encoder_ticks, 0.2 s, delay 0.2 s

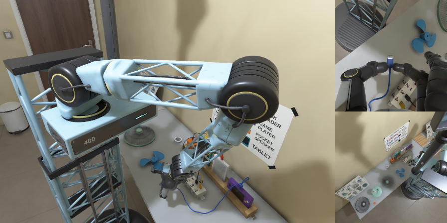R joints -19 77 16 129 -29 -4 -67, 200 251 99, -47 11 -88, -45 82 34, 9, tips 0 -20 158, 30 95 176, 0 13 161, -30 94 177. Torso joints 799. Base. Camera 670 -241 940, -59 63 -52, 72 69 2
1830,2927,2233,3518,1713,2006,1281,9,0,-20,158,30,95,176,0,13,161,-30,94,177,799,0,0,2048

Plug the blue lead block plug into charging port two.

1792,2896,2194,3583,1700,1796,1174,0,0,-8,151,30,94,177,0,-5,150,-30,93,177,801,0,0,2048
